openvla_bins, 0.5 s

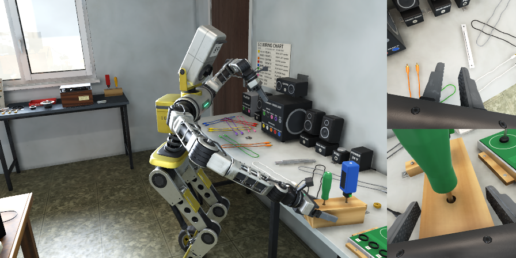R 478 293 1098, 90 36 22, 10 32 -94, 100. L 379 -159 1594, 57 81 9, -31 32 -90, 23. Base. Camera 698, -4 -94 -33

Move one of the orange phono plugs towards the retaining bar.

82 116 119 128 128 128 232 128 128 128 128 128 128 54 128 128 128
